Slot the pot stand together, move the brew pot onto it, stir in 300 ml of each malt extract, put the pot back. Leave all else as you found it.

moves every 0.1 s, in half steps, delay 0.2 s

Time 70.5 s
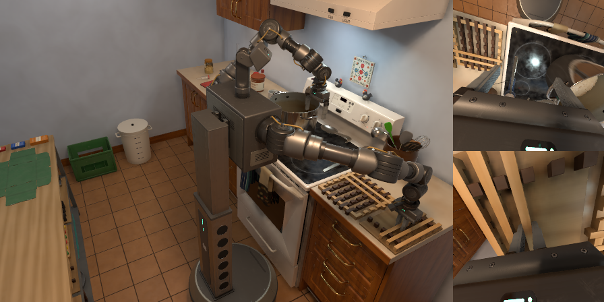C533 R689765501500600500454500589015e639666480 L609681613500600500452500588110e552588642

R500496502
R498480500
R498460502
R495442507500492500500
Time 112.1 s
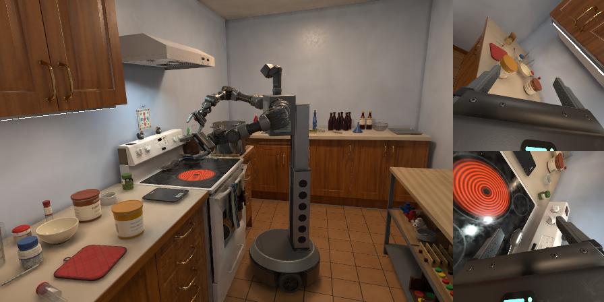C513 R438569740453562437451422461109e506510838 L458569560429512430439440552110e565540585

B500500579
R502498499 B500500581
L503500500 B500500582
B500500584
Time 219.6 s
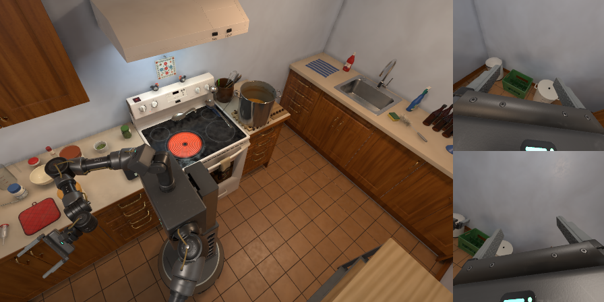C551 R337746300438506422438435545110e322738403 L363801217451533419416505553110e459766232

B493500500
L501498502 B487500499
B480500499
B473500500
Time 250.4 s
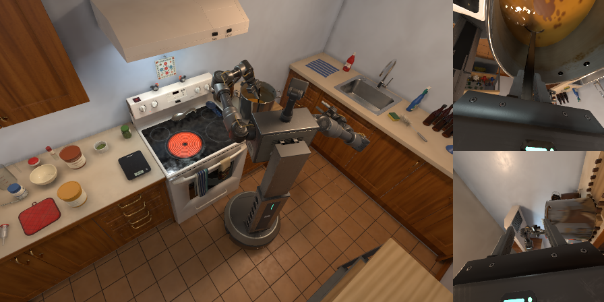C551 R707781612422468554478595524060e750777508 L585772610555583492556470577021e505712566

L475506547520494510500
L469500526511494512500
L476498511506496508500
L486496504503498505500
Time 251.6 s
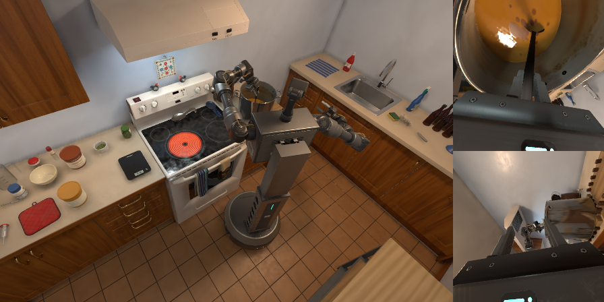C551 R708781612422468554478595524060e750777508 L581775624548587511556460572021e507712567

L447486475492492520500
L449480449481492521500
L474478427472496510500
L507478423468500496500e499480491
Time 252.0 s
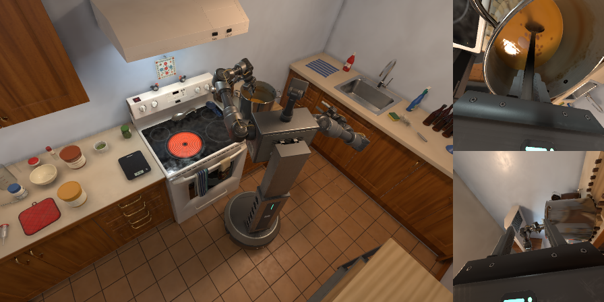C551 R708781612422468554478595524060e750777508 L572773621537593510556469577021e507708566

L540486437472504481500e492500498
L562496461482508471500e488524505
L575510494497510463500
L573518527512510466500
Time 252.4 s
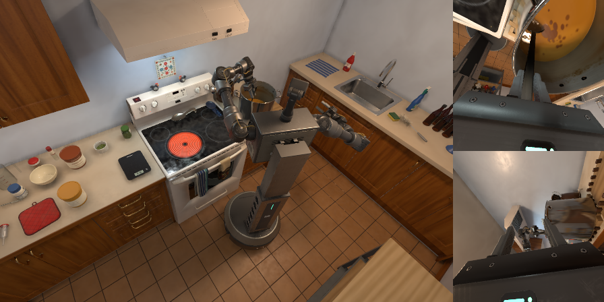C551 R708781612422468554478595524060e750777508 L573770609538592493556483581021e507703564

L555522559526506477500
L533520577533502489500
L496516580534496506500
L464510570528490517500
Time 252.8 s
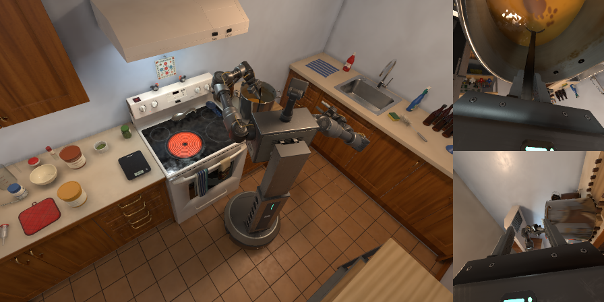C551 R707781612422468554478595524060e750777508 L587774615557582497555464575021e506714567

L433500542517486526500
L419492505505486531500
L423480466491488529500
L444476437478492523500
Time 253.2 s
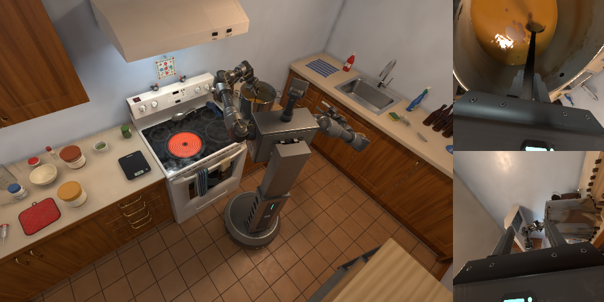C551 R708781612422468554478595524060e750777508 L579775626545588514556460573021e508712567

L476476422468496509500
L510478419466500496500e500482494
L541486435470504480500
L560496460480508469500
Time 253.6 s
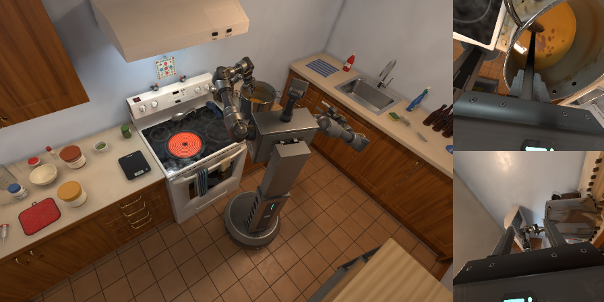C551 R708781612422468554478595524060e750777508 L570771614534594501556479580021e507703564

L573508493497510463500
L573516527512510466500
L556522557525508478500
L533522577532502491500
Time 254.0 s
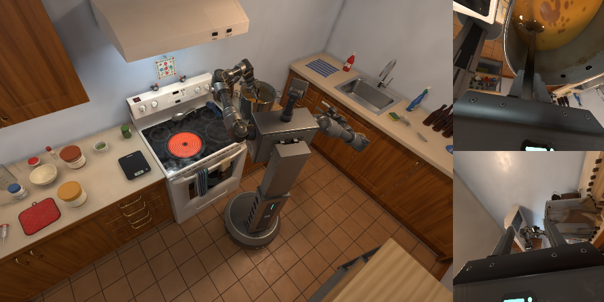C551 R707781612422468554478595524060e750777508 L582771608552585490556475579021e505709565

L496516580534496504500
L462510570528490517500
L431500540517486526500
L419490506505484531500
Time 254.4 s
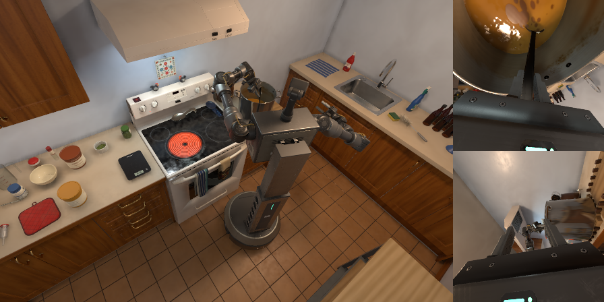C551 R708781612422468554478595524060e750777508 L587775623555583508556457571021e508715568

L425482466491488529500
L444476437478492523500e501448482
L478476420468496509500e502462486
L508478419466500496500
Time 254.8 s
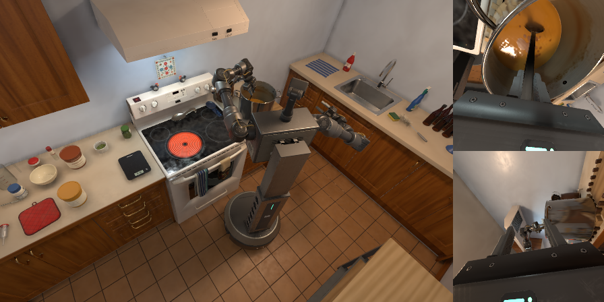C551 R707781612422468554478595524060e750777508 L572774622536593512556468576021e507707566

L540486437470504480500
L560496460480508469500
L573508495497510463500
L571516526512510466500
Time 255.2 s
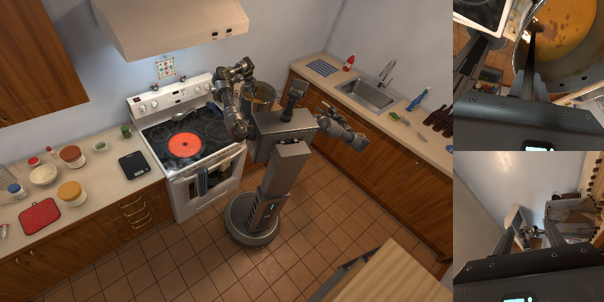C551 R708781612422468554478595524060e750777508 L575770608541591491556483581021e507704564

L556520557525508478500
L535522576535504490500
L498518581534496504500
L462512570528490517500
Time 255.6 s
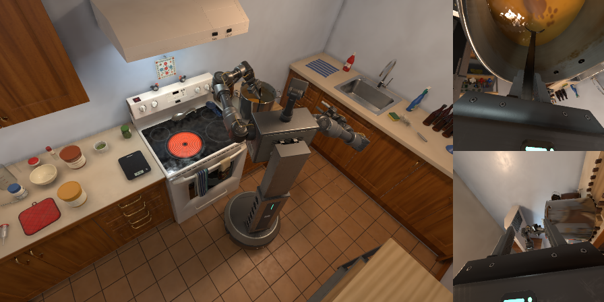C551 R707781612422468554478595524060e750777508 L587773614557582497556464575021e506714567

L431498542517486526500
L419490506505484531500
L425482466489488528500
L444476437477492522500e500448481
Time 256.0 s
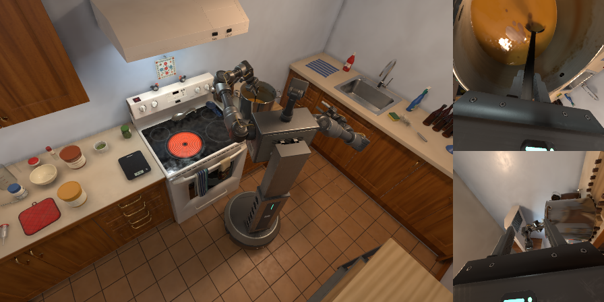C551 R708781612422468554478595524060e750777508 L579775626546588514556459572021e508713568

L478476420470496510500e500462485
L508478419468500496500
L541488435470504480500
L560496460480508469500
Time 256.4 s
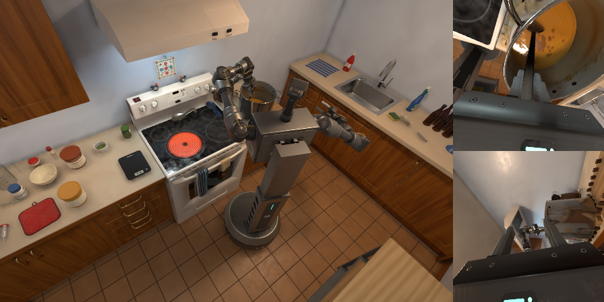C551 R708781612422468554478595524060e750777508 L570771614534594501556479580021e507703564

L573508495497510463500
L573516527512510466500
L558522557525508478500
L533522575533504489500
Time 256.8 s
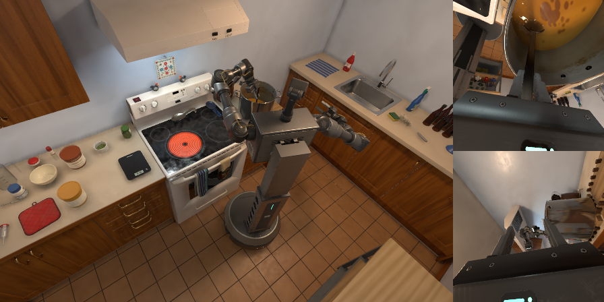C551 R707781612422468554478595524060e750777508 L582771608552585490556475579021e505710566

L496516580534496504500
L461510572528488517500
L431500542517486526500
L419492506505486531500
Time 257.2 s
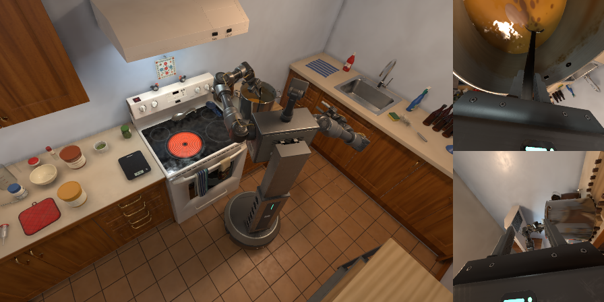C551 R708781612422468554478595524060e750777508 L587775623555583508555457571021e507716568

L425482466489488528500
L444476437478490523500e500446481
L477474420470496510500
L508476419466500496500
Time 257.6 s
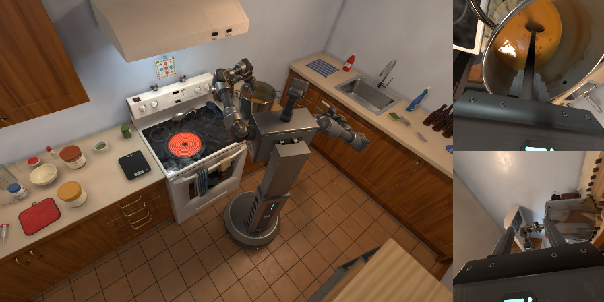C551 R707781612422468554478595524060e750777508 L572774622536592511556469577021e507708566

L541486435470504480500
L562498461480508469500
L573510495498510466500
L571516526512510468500
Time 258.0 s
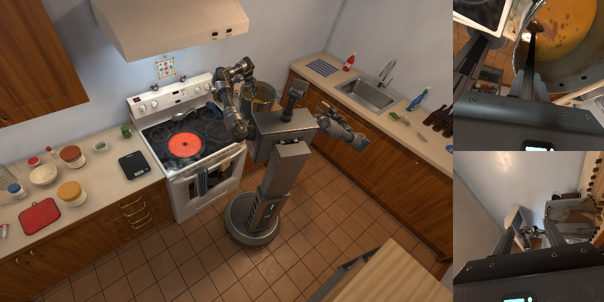C551 R708781612422468554478595524060e750777508 L575770608541591492555482581021e506704564

L550518555525508480500
L525518570531502493500
L495512565528496504500
L475506547520494510500
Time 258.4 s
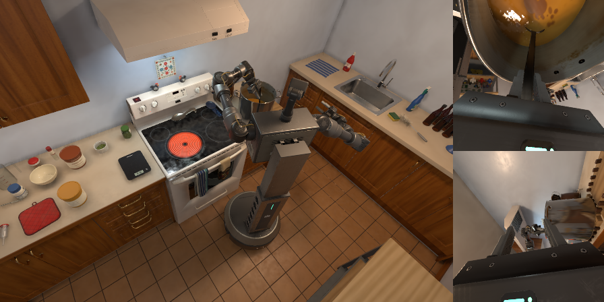C551 R708781612422468554478595524060e750777508 L587773614556583497556464575021e506715567

L468500528512494510500
L476498511506496508500
L484498504
L496498501501498502500
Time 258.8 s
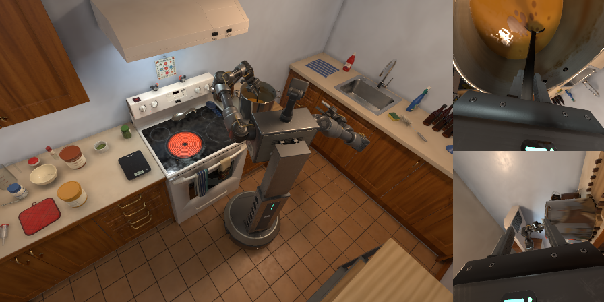C551 R708781612422468554478595524060e750777508 L583775623551585509555459572021e507714568

hold
hold
hold
L493498502502500501500
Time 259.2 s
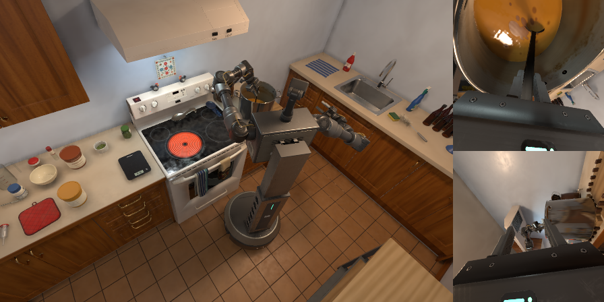C551 R708781612422468554478595524060e750777508 L582775623549586510555460573021e507713567

L486500506503498505500
L472500508505494510500
L461500503504492516500
L448496484496492520500
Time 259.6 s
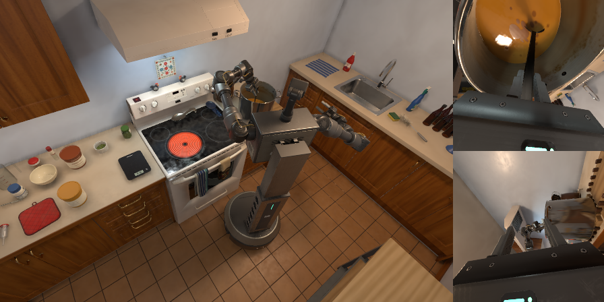C551 R708781612422468554478595524060e750777508 L580775624547587512556460573021e507713567

L447490463487492521500
L463482443476494516500e504460487
L488482429471498506500
L519484432471502491500
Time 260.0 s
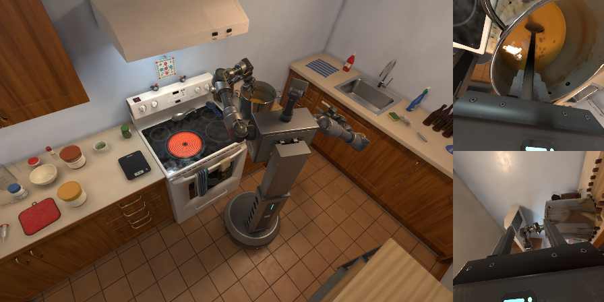C551 R708781612422468554478595524060e750777508 L570774620534593510556471578021e507707565

L540488443475504480500
L557498465483506472500
L564506490495508467500
L565514520509510469500
